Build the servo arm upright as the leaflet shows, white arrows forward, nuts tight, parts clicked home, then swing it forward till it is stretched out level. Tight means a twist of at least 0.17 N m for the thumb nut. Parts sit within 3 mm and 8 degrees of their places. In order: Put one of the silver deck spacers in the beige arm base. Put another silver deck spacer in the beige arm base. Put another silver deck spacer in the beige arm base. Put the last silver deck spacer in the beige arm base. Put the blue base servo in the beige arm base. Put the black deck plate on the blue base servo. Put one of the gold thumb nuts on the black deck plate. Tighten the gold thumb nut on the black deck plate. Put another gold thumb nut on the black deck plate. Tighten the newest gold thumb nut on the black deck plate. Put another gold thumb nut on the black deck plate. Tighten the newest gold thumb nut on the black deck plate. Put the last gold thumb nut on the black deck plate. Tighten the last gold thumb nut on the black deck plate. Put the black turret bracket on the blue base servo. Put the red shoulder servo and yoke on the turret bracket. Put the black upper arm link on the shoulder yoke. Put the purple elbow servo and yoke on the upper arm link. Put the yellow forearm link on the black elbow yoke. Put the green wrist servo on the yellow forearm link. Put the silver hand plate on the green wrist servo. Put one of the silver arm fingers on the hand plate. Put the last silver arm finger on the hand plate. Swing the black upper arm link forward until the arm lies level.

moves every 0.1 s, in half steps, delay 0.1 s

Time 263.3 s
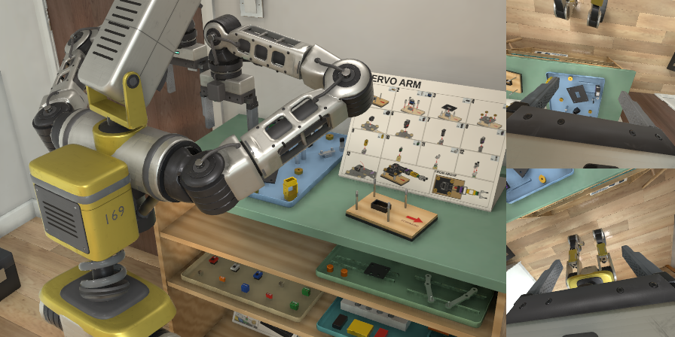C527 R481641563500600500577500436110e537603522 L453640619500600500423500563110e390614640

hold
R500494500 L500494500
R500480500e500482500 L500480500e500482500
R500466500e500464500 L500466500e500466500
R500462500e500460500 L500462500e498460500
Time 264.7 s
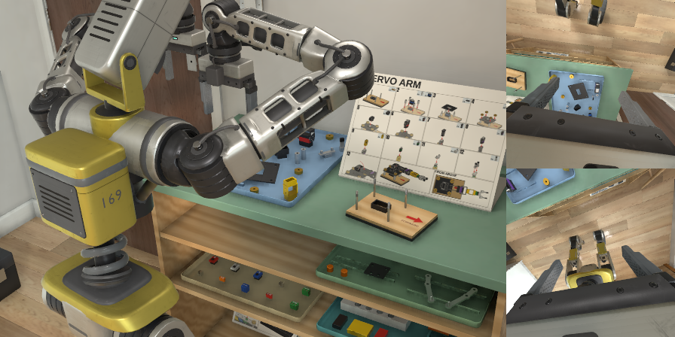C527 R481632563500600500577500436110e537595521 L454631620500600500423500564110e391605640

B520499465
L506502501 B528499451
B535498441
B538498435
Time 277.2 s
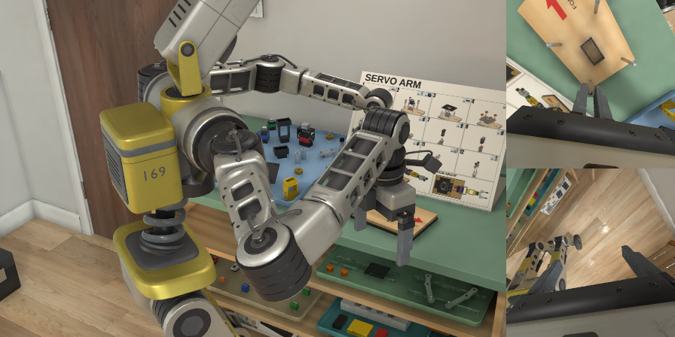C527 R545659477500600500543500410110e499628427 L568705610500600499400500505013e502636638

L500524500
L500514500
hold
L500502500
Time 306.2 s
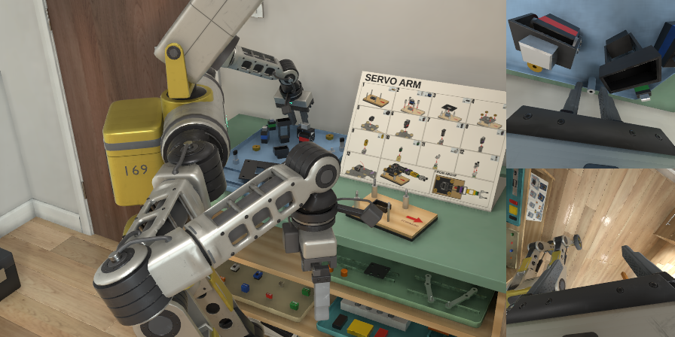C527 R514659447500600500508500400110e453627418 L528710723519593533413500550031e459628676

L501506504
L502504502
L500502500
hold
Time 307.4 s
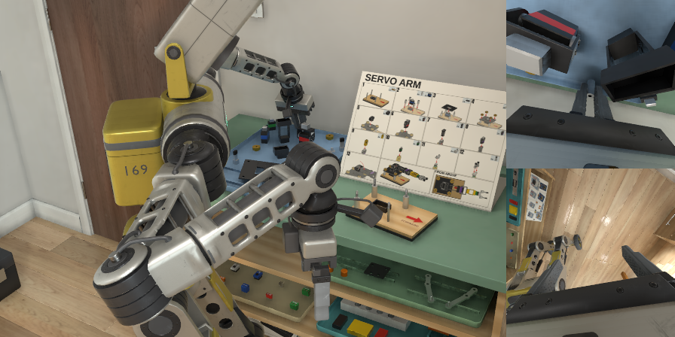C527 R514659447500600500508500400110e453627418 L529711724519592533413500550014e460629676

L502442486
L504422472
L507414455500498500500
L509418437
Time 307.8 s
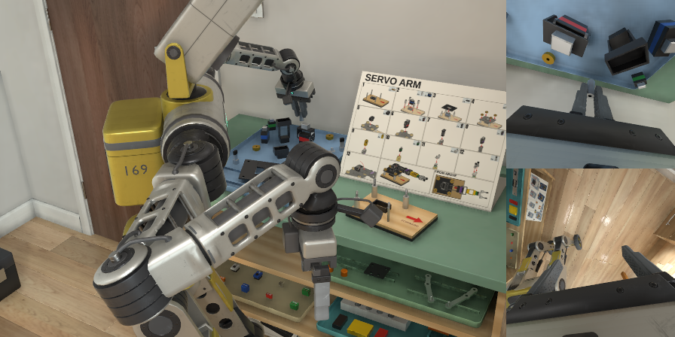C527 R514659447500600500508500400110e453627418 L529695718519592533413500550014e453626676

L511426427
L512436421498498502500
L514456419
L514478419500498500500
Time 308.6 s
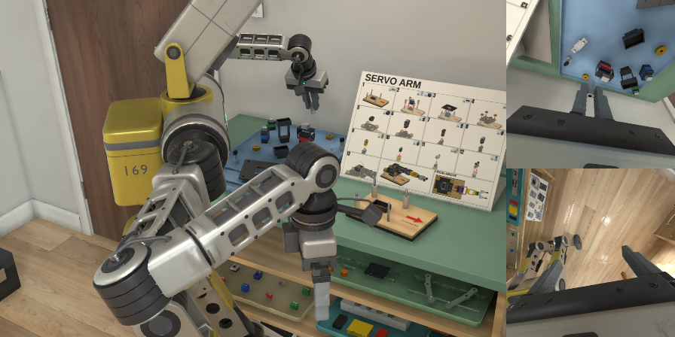C527 R514659447500600500508500400110e453627418 L536680680518592533412500547014e455626676

L524498396500498502500
L526498397500498502500e571502497
Re500500500 L530498397500498500500e580498494
L530496397500498500500e587498489
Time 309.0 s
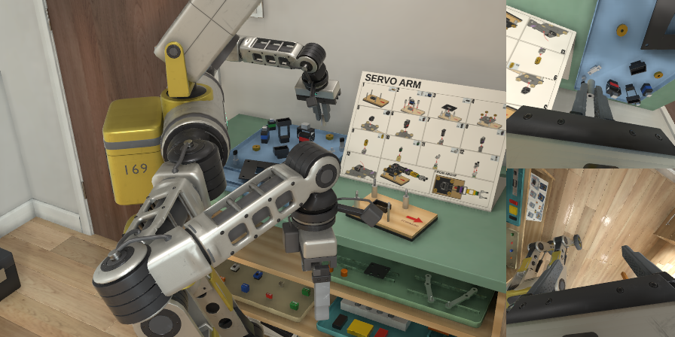C527 R514659447500600500508500400110e453627418 L542679657517592534411500546014e471626675

L530496397500498500500
L532496398498496500500
L532498398
L534498398500498500500
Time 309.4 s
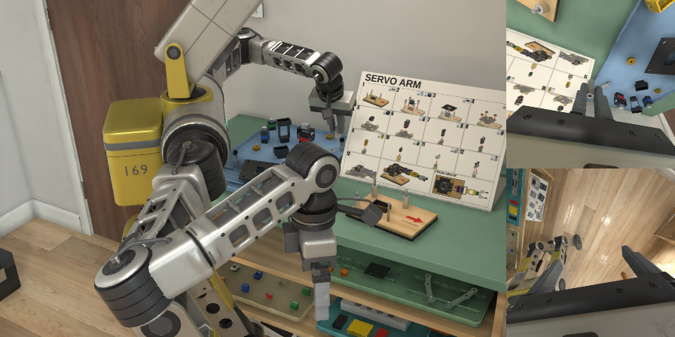C527 R514658447500600500508500400110e453628418 L549678634517593534410500544014e491627669

L535498400500498500500
L537496400e588496436
L537496400498498500500e583490430
L539498401e577480420
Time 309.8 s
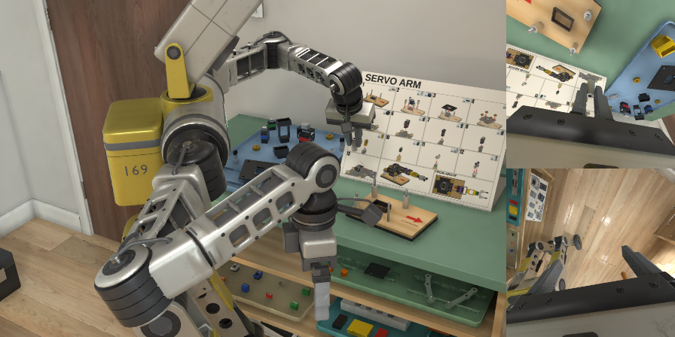C527 R514659447500600500508500400110e453628418 L557678612516593534409500542014e511626655

L541506401500498500500e569482417
Re498496500 L541514403e561500414
L540524409
L536532419498498498500
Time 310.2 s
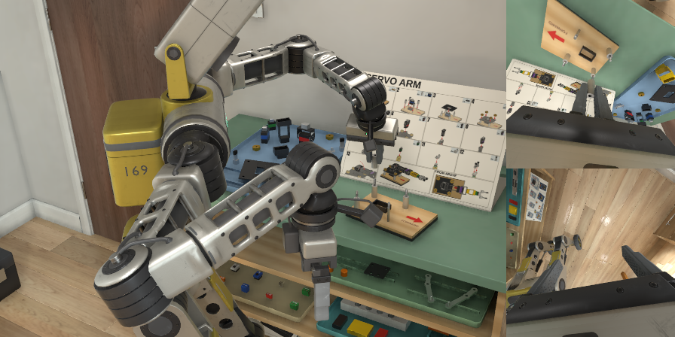C527 R514659447500600500508500400110e453627418 L567681590515593535409499541014e526626635

L527532439
L518526462
L511520483
L503516494
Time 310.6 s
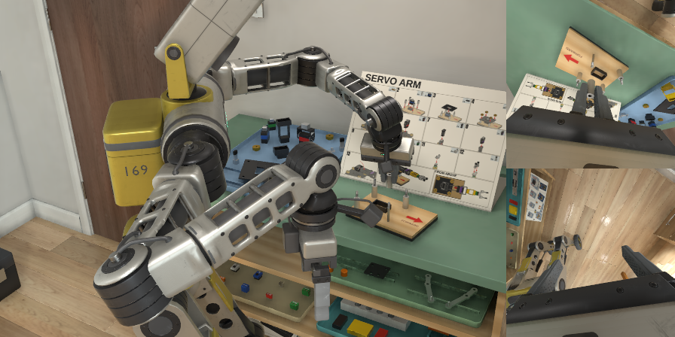C527 R514659447500600500508500400110e453627418 L571686581515593535408500540014e530629626

L500510498
L500504500
L500502500
hold
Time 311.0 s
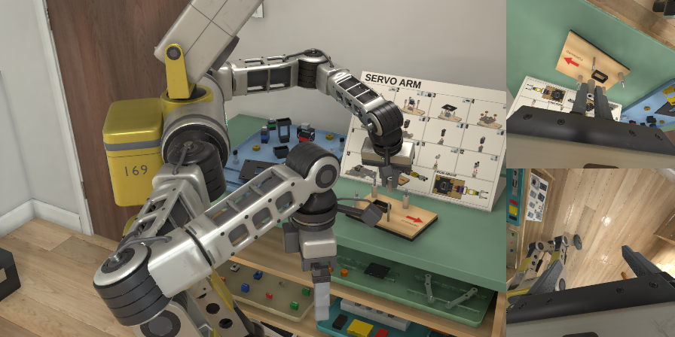C527 R514659447500600500508500400110e453627418 L571688581515593534408500540014e530630626

hold
hold
L500510500
L498520498500498502500
L498526498
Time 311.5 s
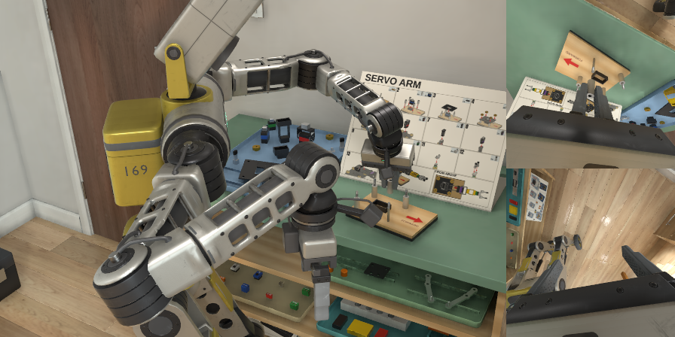C527 R514659447500600500508500400110e453627418 L571690580515593534408500540014e530631625

L498526498
L500522498
L500518498
L500516500
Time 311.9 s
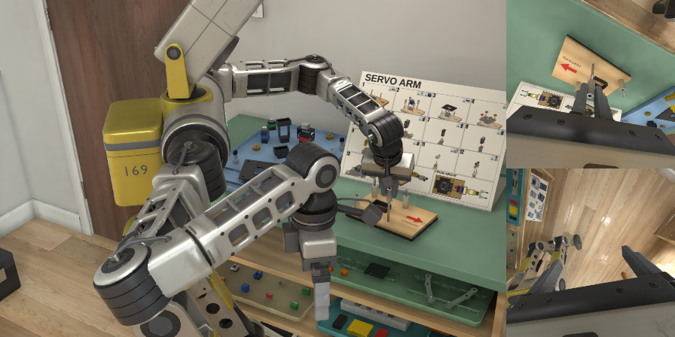C527 R514659447500600500508500400110e453627418 L571695580514593534408500539014e530633624

L500512500
L500506500
hold
hold
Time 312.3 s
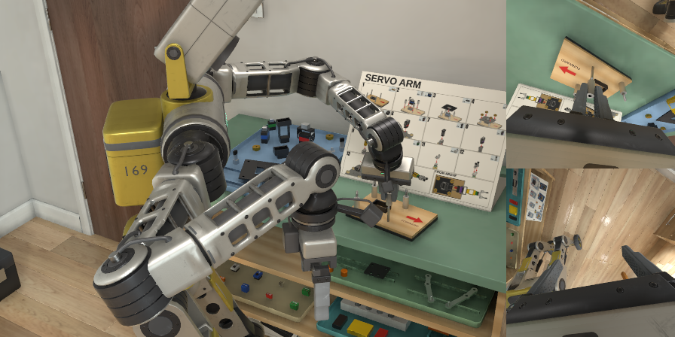C527 R514659447500600500508500400110e453627418 L571697580514593534408500539014e530634624

L500510500
L500520500
L500532502
L500540502
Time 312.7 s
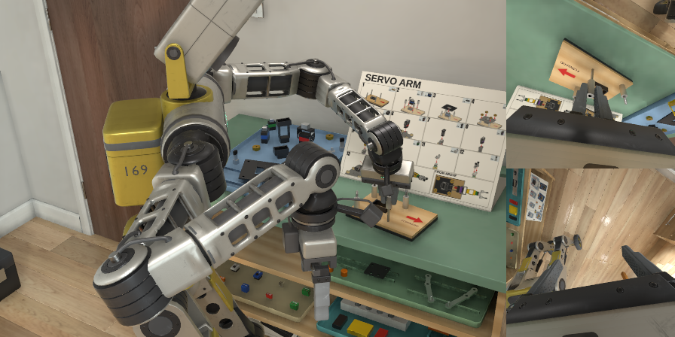C527 R514659447500600500508500400110e453627418 L571701580514593534408499539014e530636624

L500540500
L500534500
L500524500
L502514500
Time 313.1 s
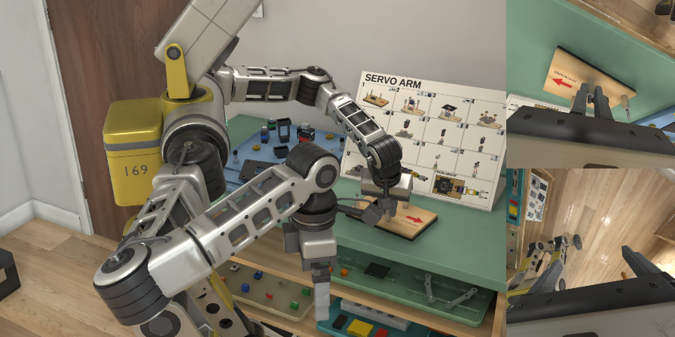C527 R514659447500600500508500400110e453627418 L571708580514593534408500540014e529640623

hold
hold
hold
L500504502500500500514
hold
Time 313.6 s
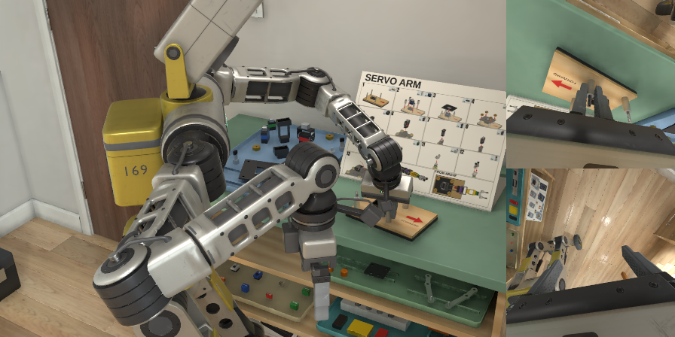C527 R514659447500600500508500400110e453627418 L571709580514593535408500539016e529640622

hold
hold
L500492498
L500478500
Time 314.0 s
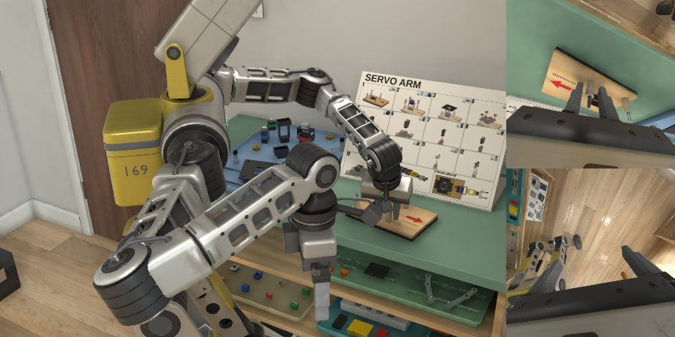C527 R514659447500600500508500400110e453627418 L571709580514593535408499539028e529640622

L500456502
L497434506
L487434522498498502500
L475452547496498501500
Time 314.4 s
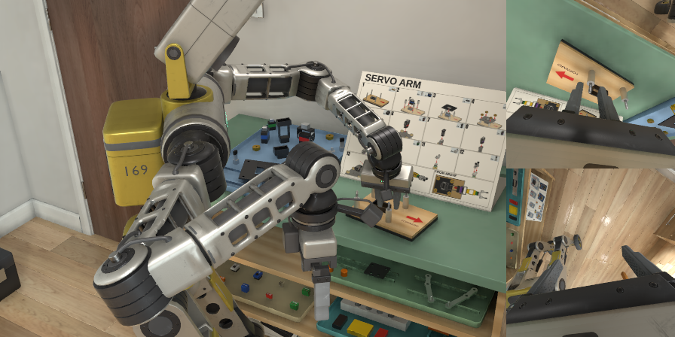C527 R514659447500600500508500400110e453627418 L570698581515593534408500539028e529634627

L463474569496498501500
L455490584493496503500
L452498590493494505505
L452502592493496505500
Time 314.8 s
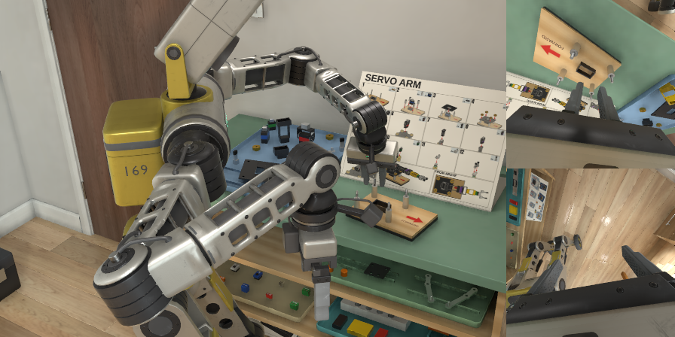C527 R514659447500600500508500400110e453627418 L563693595513594531407500538028e522631641

L452502592493496503500
L450502592493496503500
L450502590493496503500
L452502590493496503500
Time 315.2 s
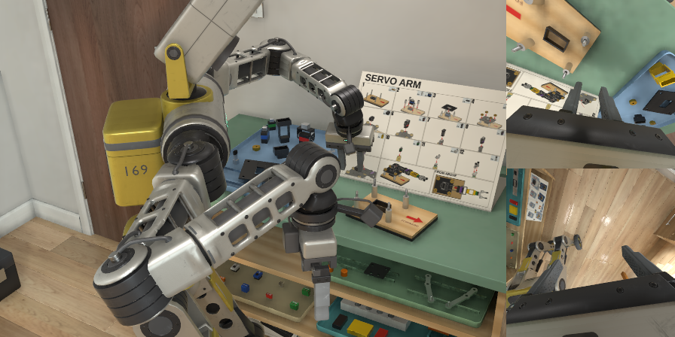C527 R514659447500600500508500400110e453627418 L550693618509596525406500534033e501630664

L452502592493496503503
L452500592493496503500
L452500592493496503494
L450500590493496503500
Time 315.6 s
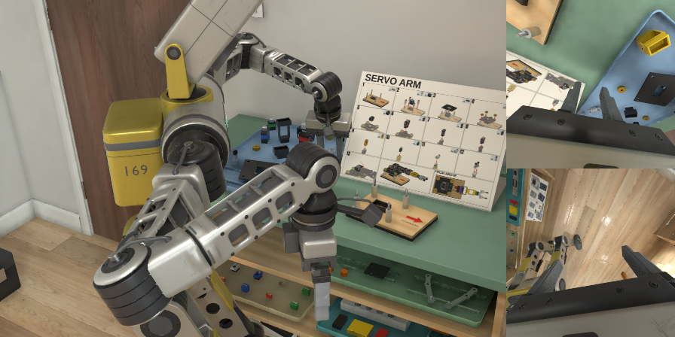C527 R514659447500600500508500400110e453627418 L539693638507598520405500532033e478629674

L450500590493496503500
L452500592493496503500
L452502592493496503500
L452502592493496503500
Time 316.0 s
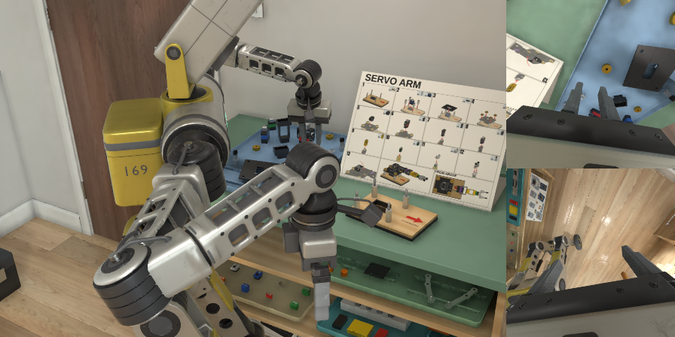C527 R514659447500600500508500400110e453627418 L528693658505599515404500529030e457627676

L452500592493496503500
L452500590493496503500
L452500590493496503500e451498493
L452500592493496503500e458500494
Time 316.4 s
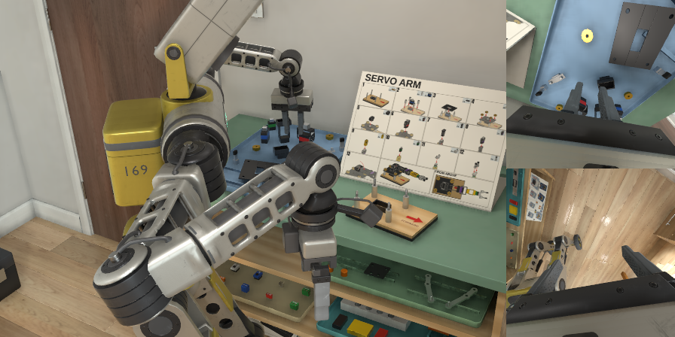C527 R514659447500600500508500400110e453628418 L517694679502600509403499526030e444625675

L452500592492496501500e468502495
L452502590492496501500
L452502588493496503500
L457502583495496503500
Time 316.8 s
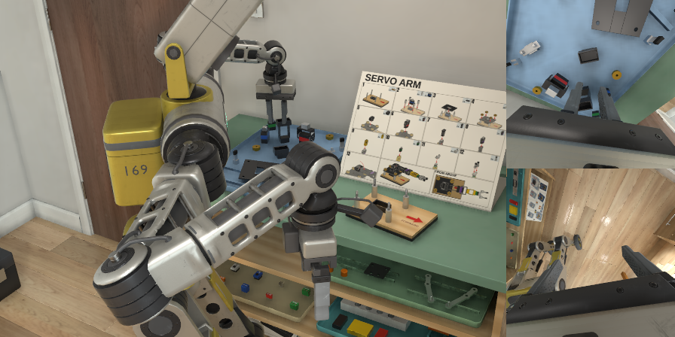C527 R514659447500600500508500400110e453627418 L506694699501600503403500523030e439625673

L466510564496498501500
L480522537
L491526517
L497520506
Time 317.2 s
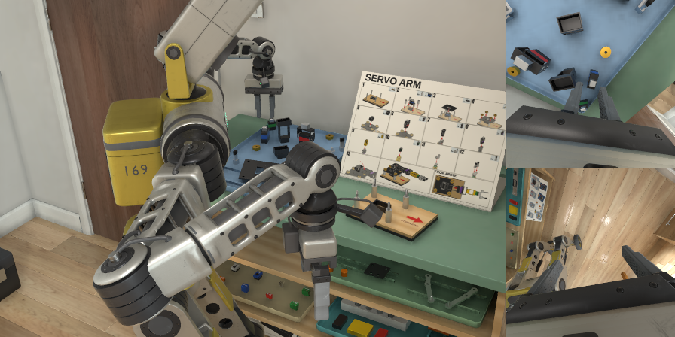C527 R514659447500600500508500400110e453627418 L500697711500600500402500522030e441625674

L500512502
hold
L500502500
hold
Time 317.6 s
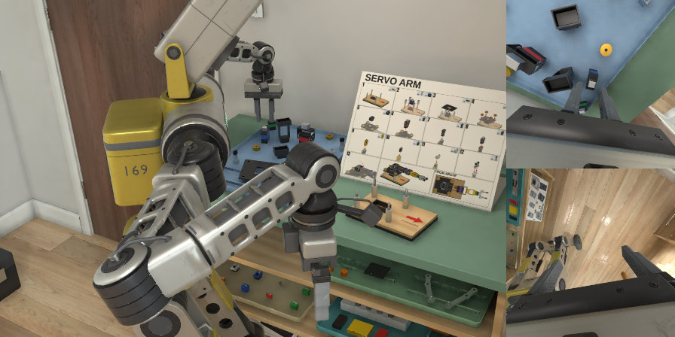C527 R514659447500600500508500400110e453627418 L500699711500600500402500522030e441625674

hold
L498510500
L496522501
L496536501
L498546502
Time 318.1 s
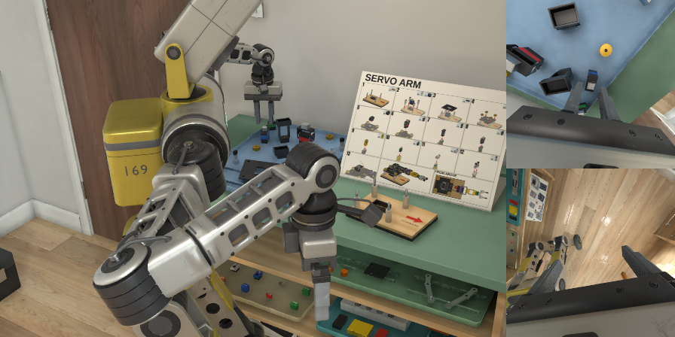C527 R514659447500600500508500400110e453627418 L499703711500600500402500522030e442625674

L500540500
L500528500
L500516500
L500510500
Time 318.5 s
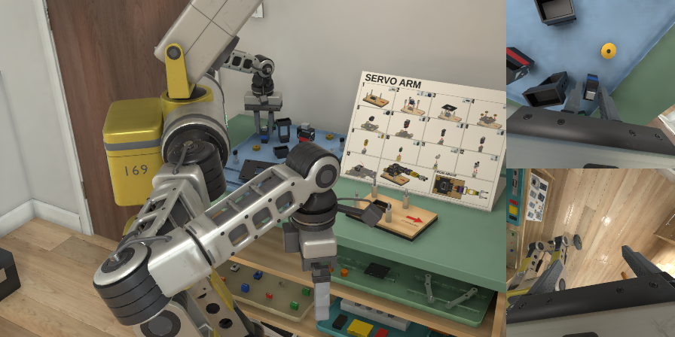C527 R514659447500600500508500400110e453627418 L499711711500600500402500522030e445626675

L500506500
hold
L500502500
L500500500498500500479
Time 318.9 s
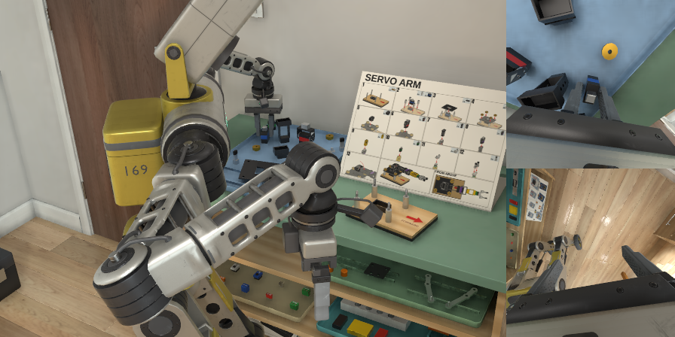C527 R514659447500600500508500400110e453627418 L499712711500600500402500522030e445626675

L500500500
hold
hold
L500498500
L500486500
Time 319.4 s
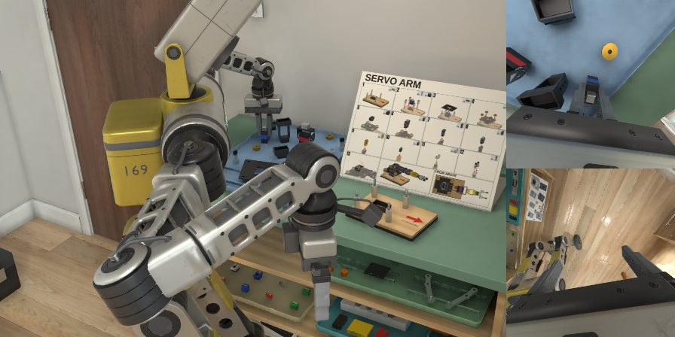C527 R514659447500600500508500400110e453627418 L499712711500600499402500522019e445626675

L500468500
L500442500e474500496
L500418498e471502494
L503410492500498500500e475500494
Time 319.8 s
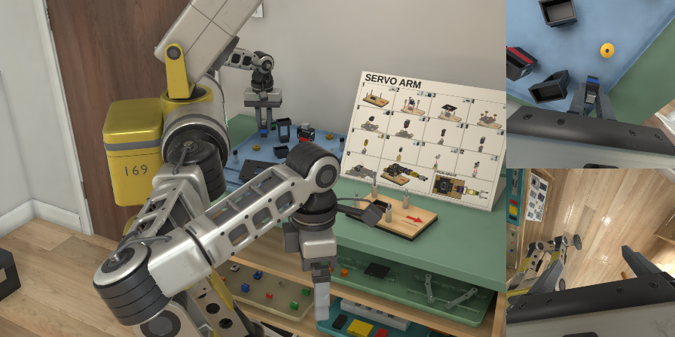C527 R514659447500600500508500400110e453628418 L499702711500600500402500522019e440626674

L509418483500496500500e484500496
L524446461500490500500
L537476439500484502500
L546494422500480502500
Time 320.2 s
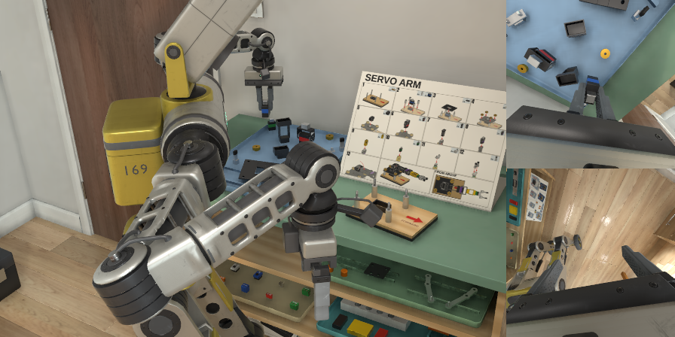C527 R514659447500600500508500400110e453627418 L502688707501600500402501518019e438626673

L552500413500478500500
L554502409500478498500
L554504409498478500500
L554504409498476500500
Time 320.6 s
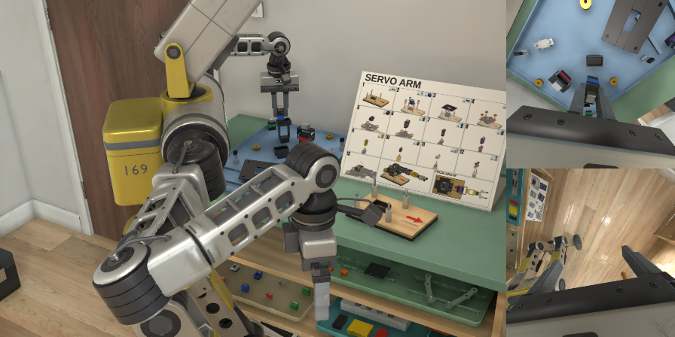C527 R514659447500600500508500400110e453627418 L514687686500600501400500500019e445625675

L554502411498476500500
L554502411500476500500
L552502409500476500500
L552502409500476500500
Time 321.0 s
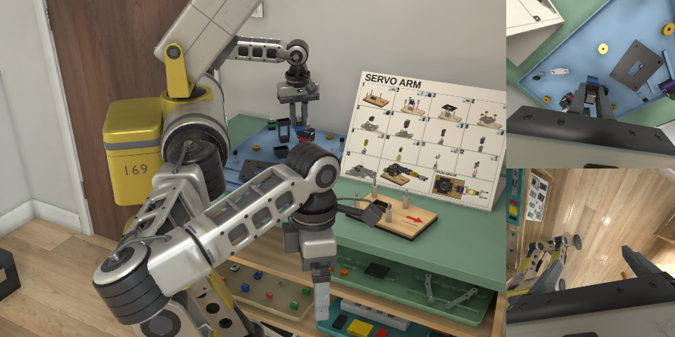C527 R514659447500600500508500400110e453627418 L525688668500600500401500484019e454626676

L554502411498476500500
L554502409498478498500
L554502409500478498500e583502486
Re500502500 L554502411500476500500e588500481
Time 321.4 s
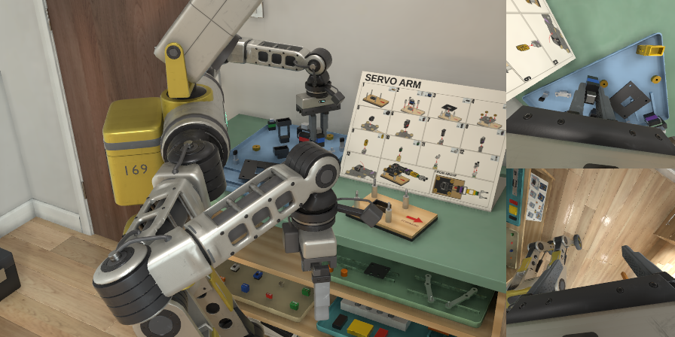C527 R514659447500600500508500400110e453627418 L538689645500600500407500465019e475628674

L554502411500476500500e589500473
L552500409500476500500
L554500409498476498500
L554502411498478498500
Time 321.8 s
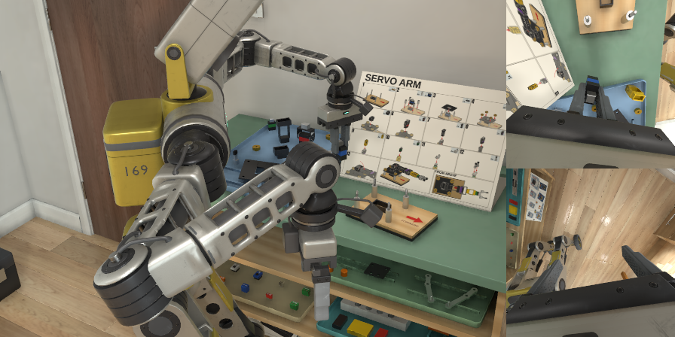C527 R514659447500600500508500400110e453628418 L551689625499600500415500448019e495628667

L552502411500478500500
L552502409500476500500
L552506413500476500500
L543518428500482498500
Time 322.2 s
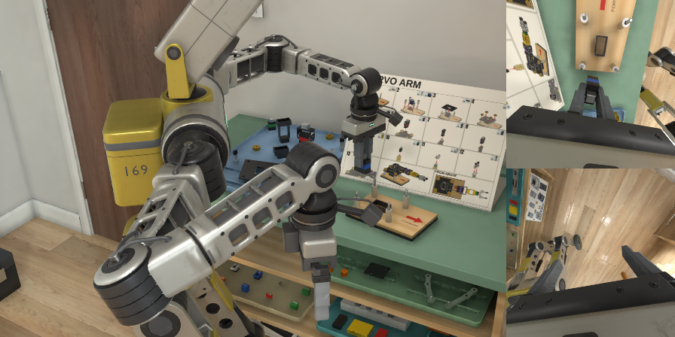C527 R514659447500600500508500400110e453628418 L561689608499600500424500435019e509630657

L533530444500486498500
L519538466
L508538487498498500500
L502526498
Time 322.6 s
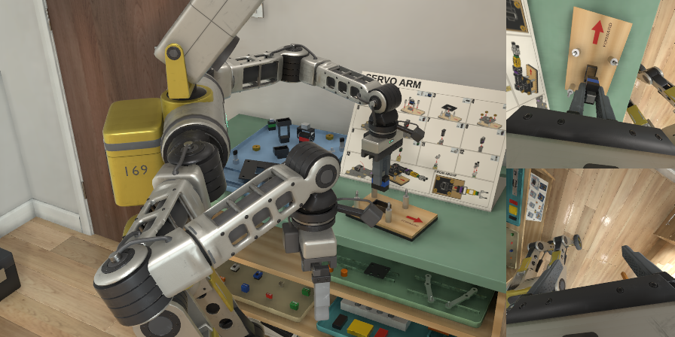C527 R514659447500600500508500400110e453628418 L569697595500600500432500427019e519634646

L500516500
L500508500
hold
L500500500
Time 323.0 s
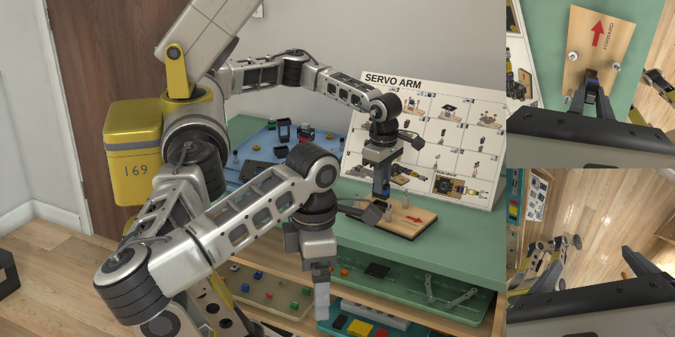C527 R514659447500600500508500400110e453628418 L569700595500600500432499427019e519635646

L500500500
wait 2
L502508502500498498500
L502518502
L502522500
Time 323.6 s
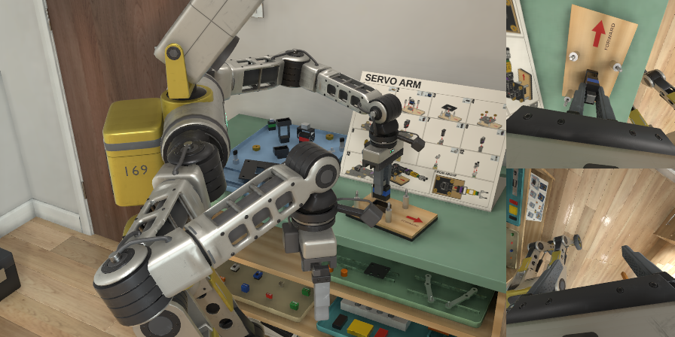C527 R514659447500600500508500400110e453628418 L569702595501600500432500426019e519636646

L502520500
L500516500502500500500
L500514500
L500516500
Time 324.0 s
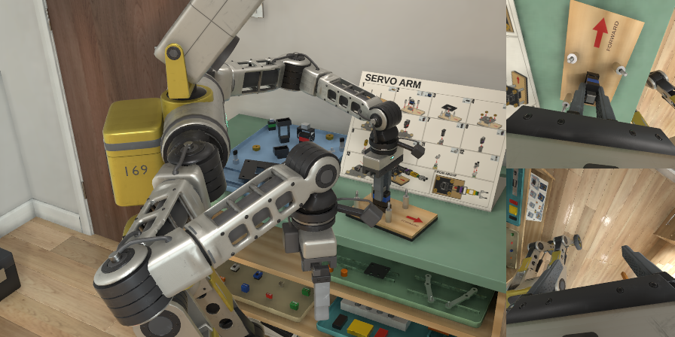C527 R514659447500600500508500400110e453628418 L569705595500600500432501426019e519637645

L500518500
L500516500
L500512500
L500510500
